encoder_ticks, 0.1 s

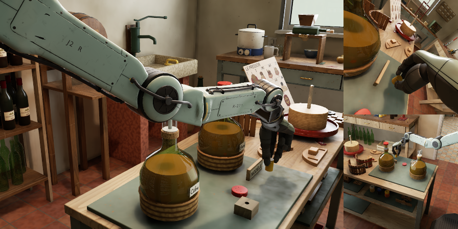R joints 21 48 40 12 -53 -20, 830 -231 100, 0 0 -100, 100 -9 0, 17, tips 20 38 149, 31 74 150, 8 74 150, -14 50 70. Torso joints 682. Base. Camera -142 -543 559, 77 55 -31, 58 -81 1
2286,2600,2502,2185,1446,1820,17,20,38,149,31,74,150,8,74,150,-14,50,70,682,0,0,2048

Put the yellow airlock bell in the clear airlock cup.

2286,2602,2485,2187,1459,1816,2,20,42,147,30,71,149,8,71,149,-14,50,71,707,0,0,2048
